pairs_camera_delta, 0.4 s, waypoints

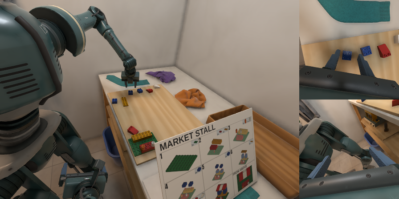R -239 245 512, -45 -14 88, 86 18 47, 110. L -130 -96 972, -8 53 84, 100 2 8, 50. Base. Camera 1361, 8 -82 -57

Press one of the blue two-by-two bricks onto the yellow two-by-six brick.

R: position x=+0 y=+0 z=+0 | L: position x=-3 y=+18 z=+9 rotation rx=+0.2 ry=-2.8 rz=-2.8 | base forward=+0 left=+0 turn_left=+0.0
